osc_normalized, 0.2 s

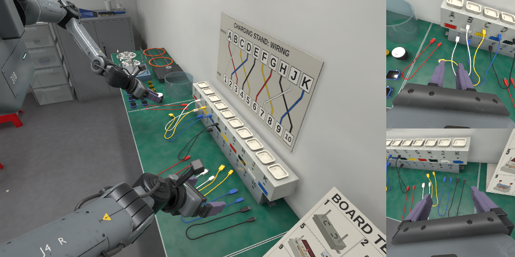R 460 -314 196, 72 27 -64, 35 -94 0, 94. L 467 294 147, 76 6 -65, 9 -100 0, 30. Base. Camera 294 -663 713, 27 74 -61, 94 -34 1

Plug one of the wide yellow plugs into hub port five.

[0.000, 0.000, 0.000, 0.000, 0.000, 0.000, -1.00, -0.146, 0.106, -0.028, -0.002, 0.001, 0.014, 0.37, 0.000, 0.000, 0.000]
